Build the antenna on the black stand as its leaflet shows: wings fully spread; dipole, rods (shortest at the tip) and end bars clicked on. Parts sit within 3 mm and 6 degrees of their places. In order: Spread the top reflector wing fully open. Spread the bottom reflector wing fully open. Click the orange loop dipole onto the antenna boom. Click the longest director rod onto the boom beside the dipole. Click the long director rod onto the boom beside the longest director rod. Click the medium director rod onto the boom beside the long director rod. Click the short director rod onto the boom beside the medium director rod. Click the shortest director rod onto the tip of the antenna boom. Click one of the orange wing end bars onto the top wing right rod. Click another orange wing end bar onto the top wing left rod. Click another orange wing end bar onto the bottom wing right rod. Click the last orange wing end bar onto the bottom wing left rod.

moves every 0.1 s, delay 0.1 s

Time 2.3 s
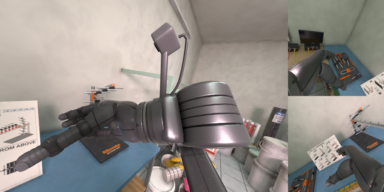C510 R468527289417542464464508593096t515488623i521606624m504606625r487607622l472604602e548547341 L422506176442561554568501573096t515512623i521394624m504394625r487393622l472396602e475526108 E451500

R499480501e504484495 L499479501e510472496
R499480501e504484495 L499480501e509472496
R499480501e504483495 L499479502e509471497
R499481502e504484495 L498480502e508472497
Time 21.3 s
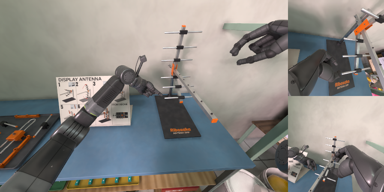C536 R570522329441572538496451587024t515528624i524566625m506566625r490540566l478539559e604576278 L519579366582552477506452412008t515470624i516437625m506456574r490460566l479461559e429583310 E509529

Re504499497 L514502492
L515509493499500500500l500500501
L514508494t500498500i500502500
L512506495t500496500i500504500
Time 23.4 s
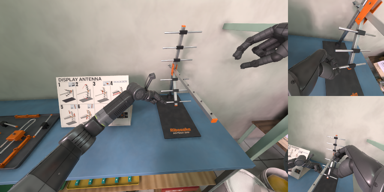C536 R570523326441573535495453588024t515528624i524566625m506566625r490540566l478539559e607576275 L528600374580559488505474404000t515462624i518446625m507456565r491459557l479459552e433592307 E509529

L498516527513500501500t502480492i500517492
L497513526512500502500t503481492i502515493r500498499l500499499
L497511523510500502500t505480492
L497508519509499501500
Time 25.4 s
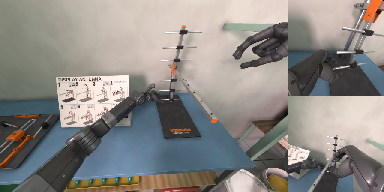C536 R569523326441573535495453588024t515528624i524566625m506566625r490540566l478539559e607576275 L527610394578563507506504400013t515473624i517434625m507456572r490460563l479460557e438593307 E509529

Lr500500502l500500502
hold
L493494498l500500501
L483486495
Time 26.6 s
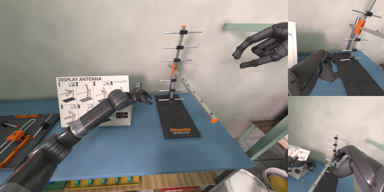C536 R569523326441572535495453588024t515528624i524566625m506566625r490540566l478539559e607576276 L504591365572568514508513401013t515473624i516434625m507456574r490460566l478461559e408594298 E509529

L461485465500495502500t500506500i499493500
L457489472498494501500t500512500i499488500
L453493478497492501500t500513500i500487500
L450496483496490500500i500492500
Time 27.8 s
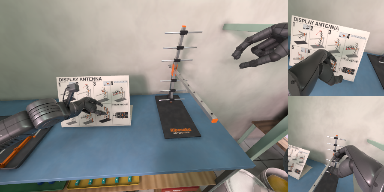C536 R569523327441573535495453588024t515528624i524566625m506566625r490540566l478539559e608576276 L439587346561572534551496414034t515487624i515419625m507456574r490460566l478461559e364563255 E509529

L449500492496488500500
L448500492496488500500e501442465
L448500492497487500500
L447500492498486500500
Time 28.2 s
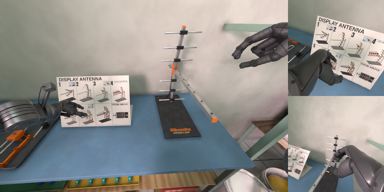C536 R569522327441573535495453588024t515528624i524566625m506566625r490540566l478539559e608576276 L416587343554573540567491426034t515487624i515419625m507456574r490460566l478461559e364538240 E509529

L448501492498486501500
L449502492498486502500
L450502492499486502500
L449502492500486502500
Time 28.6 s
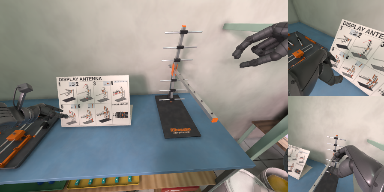C536 R569522327441573535495453588024t515528624i524566625m506566625r490540566l478539559e608576276 L392588340544575549581491442034t515487624i515419625m507456574r490460566l478461559e367528231 E509529

L448502492500485502500
L449502492500485502500
L450502492500485503500
L450501492500484503500
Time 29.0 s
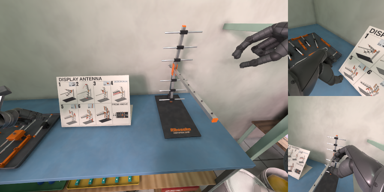C536 R569522327441573535495453588024t515528624i524566625m506566625r490540566l478539559e608576276 L369590337530576558592494461034t515487624i515419625m507456574r490460566l478461559e368526226 E509529

L449502493500484502500
L450502493500485502500
L451503493500485503500
L450504493500485503500e498503507
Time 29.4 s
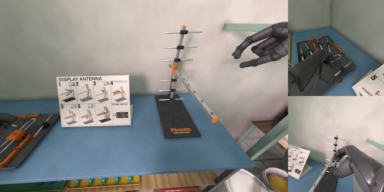C536 R569522327441573535495453588024t515528624i524566625m506566625r490540566l478539559e608576276 L349591335515577562598496481034t515487624i515419625m507456574r490460566l478461559e368527226 E509529

L453510493500486502500
L456520493500487502500
L469526496500490502500
L485526498
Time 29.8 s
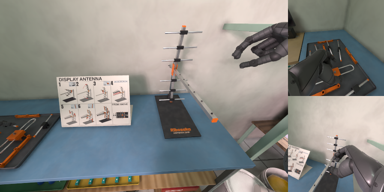C536 R569522327441573535495453588024t515528624i524566625m506566625r490540566l478539559e608576276 L327600332500577564600499502034t515487624i515419625m507456574r490460566l478461559e365532231 E509529

L497519499500498501500
L501507500
hold
L501498499
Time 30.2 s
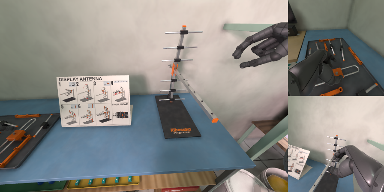C536 R570522327441573535495453588024t515528624i524566625m506566625r490540566l478539559e608576276 L325605332498577564600500504034t515487624i515419625m507456574r490460566l478461559e365535233 E509529

hold
L502505499
L503517499501500500500
L504522499
L502520499
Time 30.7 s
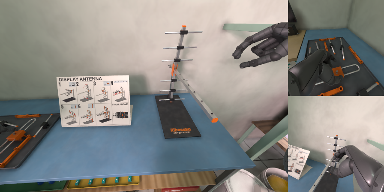C536 R570522327441573535495453588024t515528624i524566625m506566625r490540566l478539559e608576276 L326610332498576564600500504034t515487624i515419625m507456574r490460566l478461559e364538234 E509529

L501516500t500494500i500505500
L501512500
L502507499t500494500i500505500
L501502499t500496500i500505500
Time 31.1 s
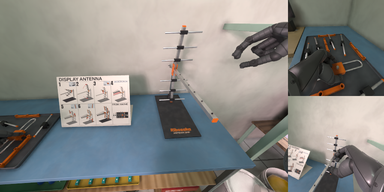C536 R570522327441573535495453588024t515528624i524566625m506566625r490540566l478539559e608576276 L326617332498576565600500504028t515483624i515423625m507456574r490460566l478461559e363540236 E509529

Lt500501500i500501500
Lt500493499i501507499m500500499r500500499l501500499
Lt501485497i502514497m500500497r500500497l501500497
Lt501480496i502519496
L501491499m500500497r500500497l501500497
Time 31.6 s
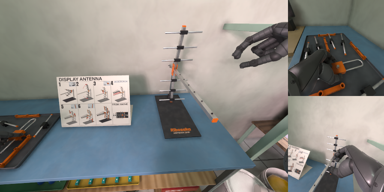C536 R570522327441573535495453588024t515528624i524566625m506566625r490540566l478539559e608576276 L326618332498576565600500504024t515480624i515426625m507456572r490460564l479461558e363541236 E509529

L501477499t501480496i502520496m500500497r500500497
L504463500500502499500t502480496m500500497r500500497l500500498
L511453502501505497500m500500497r500500497l500500498
L521452505502508495500m500500497r500500497l500500498
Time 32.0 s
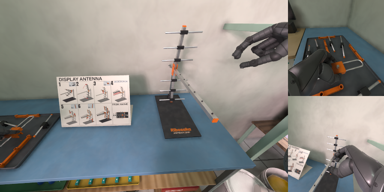C536 R570522327441573535495453588024t515528624i524566625m506566625r490540566l478539559e608576276 L327609332499576565600499503023t515480624i515427625m507456569r490460561l479461555e364537233 E509529

L531457508503512492500
L536462509503515490500i503520495m500500497r500499498l500499498
L536464510503516489500
L537463510504516489500
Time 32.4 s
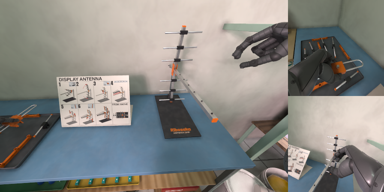C536 R570522327441573535495453588024t515528624i524566625m506566625r490540566l478539559e608576276 L339591335518573566598488486023t515480624i515427625m507456565r491460558l479460553e368526227 E509529

L536464510504515489500m500499498r499499499l500499499
L536464510504516489500
L537464511504517489500
L537465511503516489500r500499499l500499500
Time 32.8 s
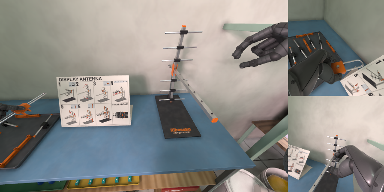C536 R569522327441573535495453588024t515528624i524566625m506566625r490540566l478539559e608576276 L356575340544564562589474463024t515480624i516427626m507455563r490459557l478459551e369524224 E509529

L537465511503516489500
L538466511503516490500
L541466512504516490500
L542468512504515491500
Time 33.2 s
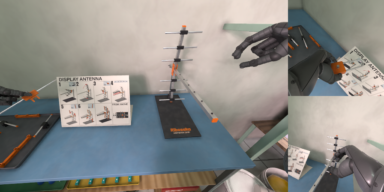C536 R569522327441573535495453588024t515528624i524566625m506566625r490540566l478539559e608576276 L375558345570551550570463440024t515480624i516427626m507455562r490458556l478458551e365536228 E509529

L545470512503514493500
L547474512503513495500
L550477513503512496500
L550481512503511498500t503480496r500499499
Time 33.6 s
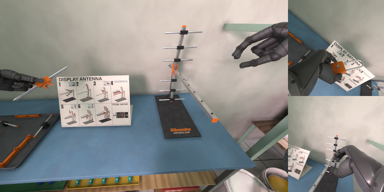C536 R569522327441573535495453588024t515528624i524566625m506566625r490540566l478539559e608576276 L393547349582542537554460426024t515480624i516427626m507455562r490458556l478458551e363542237 E509529

L545486511503509500500e508557560
L543488511503507500500e516549559
L550487511503507502500
R502499498500500501500 L554490511503507504500
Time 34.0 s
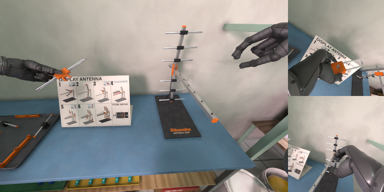C536 R569522327441573535495453588024t515528624i524566625m506566625r490540566l478539559e608576276 L413540354588540527543462418024t516480624i516427626m507455562r490457556l478458551e366562261 E509529

L556492510504506505500
L556495510504506506500
L555496511504506506500
L555496511504506506500
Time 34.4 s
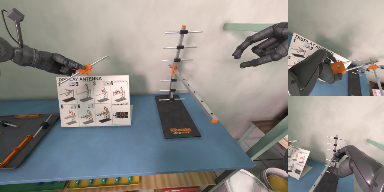C536 R569522326440572535495453588024t515528624i524566625m506566625r490540566l478539559e608576276 L439538359586547520536470412024t516480624i516427626m507455562r490457556l478458551e380567285 E509529

L555495511504505506500
L555495510503505506500
L555496510503506506500
L554496510503506506500
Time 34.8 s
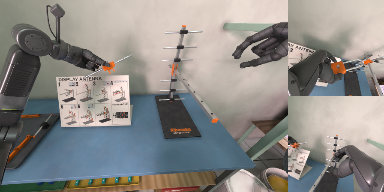C536 R569522326441572535495453588024t515528624i524566625m506566625r490540566l478539559e608576276 L461537364583553515532477408024t516480624i516427626m507455562r490457556l478458551e391565296 E509529

L553496510503505506500
L554496510504505506500
L554496510504506506500e539486519
L554496510504506506500e539484516
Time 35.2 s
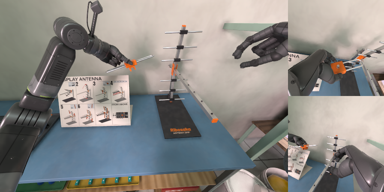C536 R569522326440572535495453588024t515528624i524566625m506566625r490540566l478539559e607576275 L484536368579560511525484405024t516480624i516427626m507455562r490457556l478458551e408560308 E509529

L553496511504505506500
L553496511503505505500
L554496510503505505500
L554496510504505506500
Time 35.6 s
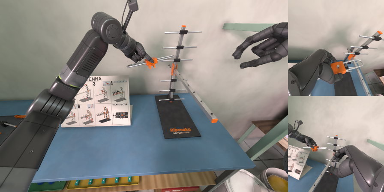C536 R569523326440572535495453588024t515528624i524566625m506566625r490540566l478539559e607576275 L508535374574567507517490402024t516480624i516427626m507455562r490457556l478458551e426553314 E509529

L553496510504505506500e547477501
L552498511504505505500e548476498
L550504510503505505500e548482494
L544513509503504504500
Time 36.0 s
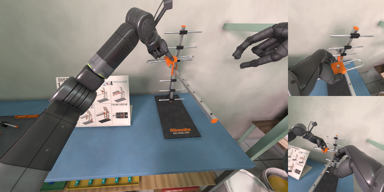C536 R569523326440572535495453588024t515528624i524566625m506566625r490540566l478539559e607576275 L532534378568574504510497401024t516480624i516427626m507455562r490457556l478458551e447544315 E509529

L527520506502502502500
L509522503501501501500
L499513501
hold
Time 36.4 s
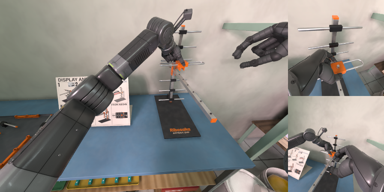C536 R569523326440572535495453588024t515528624i524566625m506566625r490540566l478539559e607576276 L545544381564577503505500400024t516480624i516427626m507455562r490457556l478458551e458545313 E509529

hold
L499499498
hold
hold
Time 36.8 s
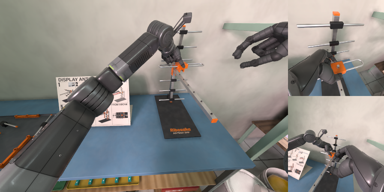C536 R569522326440572535495453588024t515528624i524566625m506566625r490540566l478539559e607576275 L545544381564577503505500400024t516480624i516427626m507455562r490457556l478458551e459545313 E509529

hold
hold
L498499499
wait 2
L498500499
L499508499500501499500t502477494i502522494
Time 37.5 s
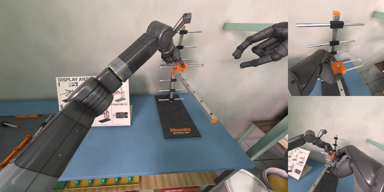C536 R569522326440572535495453588024t515528624i524566625m506566625r490540566l478539559e607576275 L545544381564577503505500400024t516480624i516427626m507455562r490457556l478458551e458545313 E509529

L499516499499501499500i502523494
L498516499
L498511499
L499508498
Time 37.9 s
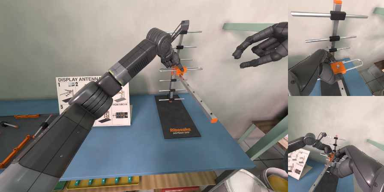C536 R569523326440572535495453588024t515528624i524566625m506566625r490540566l478539559e607576275 L545550381565576502504499400024t516480624i515427625m507455562r490457556l478458551e457549314 E509529

L499506498t502473493i504526492m500500501
L499505499t504459484i507539483r500500501
L498504499t505454480i507544479
L498506499t505452478i508545478
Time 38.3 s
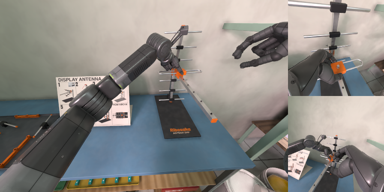C536 R569522326440572535495453588024t515528624i524566625m506566625r490540566l478539559e607576276 L545553381565576502504499400023t516480624i515428625m507455563r490457556l478458551e456552315 E509529

L498510500i508546478r500500499
L499512501499500500500i508547477
L499515502t504455480
L499518502
